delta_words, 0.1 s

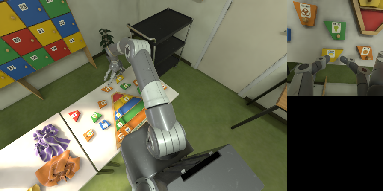R -235 852 748, -4 100 3, -70 -1 -71, 30, tips 0 -28 176, 30 125 157, 0 25 178, -30 125 157. Base. Camera 945, 0 85 53, 100 0 0

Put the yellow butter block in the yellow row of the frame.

R left 11 down 4 away 37 tipaway 1 open 1t500499500i500499501m500500500r500500500 B500500500
